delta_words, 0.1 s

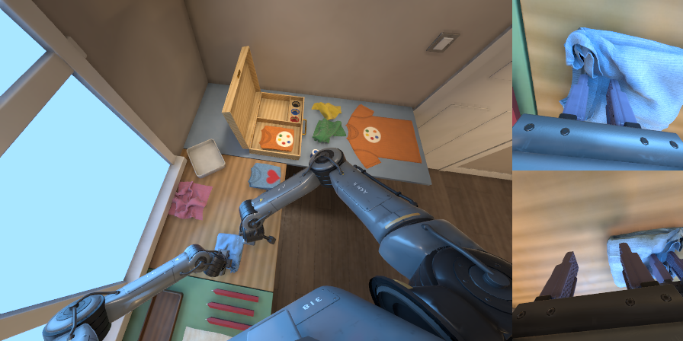R -33 844 47, -10 99 2, -17 0 -99, 59. L -147 927 -69, 5 100 -1, 17 0 99, 28. Base. Head -25 67. Camera 951, 0 92 40, 100 0 0

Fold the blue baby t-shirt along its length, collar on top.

R right 0 L right 0 close 8 B500500500
